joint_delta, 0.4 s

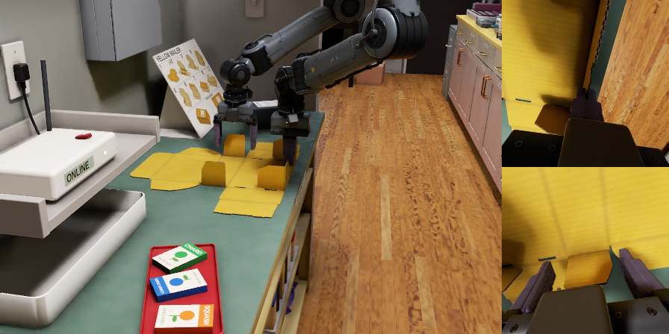R joints 13 2 -26 54 -16 -64 -51, 425 -114 845, 0 0 -100, 100 0 0, 94. L joints -7 11 -46 83 -5 -70 -38, 244 42 864, 1 0 -100, -100 -1 -1, 2. Torso joints 717. Base. Camera 62 1352 1350, 20 -91 -36, -98 -21 0

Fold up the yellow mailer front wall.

R493505500508499501501482 L499496505489496505499498
